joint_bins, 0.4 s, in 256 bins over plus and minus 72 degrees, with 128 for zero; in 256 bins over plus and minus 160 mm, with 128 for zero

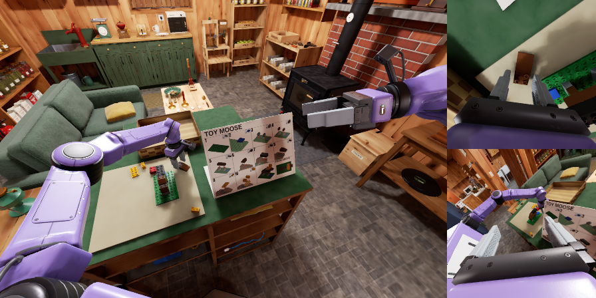R joints 113 60 88 98 140 72 -60, 490 -105 1314, -1 94 -33, 95 -10 -30, 94. L joints 92 40 62 60 82 81 -108, 618 350 889, 0 0 -100, -98 20 0, 46. Torso joints 802. Base. Camera 130 18 1522, 70 15 -70, 21 -98 0

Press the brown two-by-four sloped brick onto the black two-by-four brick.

128 128 128 128 128 128 128 255 126 127 128 126 129 126 128 124 128 128 128 128
